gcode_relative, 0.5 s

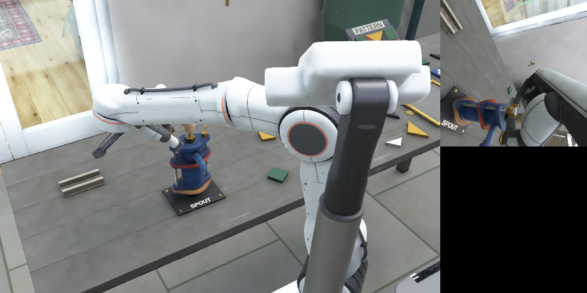R 563 109 224, -9 -65 -75, 99 -15 1, 18, tips 24 39 154, 25 92 156, 9 64 89, -14 61 79, -31 59 72. Base. Camera -330 465 944, 69 -37 -62, -48 -88 0

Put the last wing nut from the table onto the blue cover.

G91 G1 X0.8 Y-1.3 Z-11.6 A0.1 B-0.4 C-0.6 S2.7
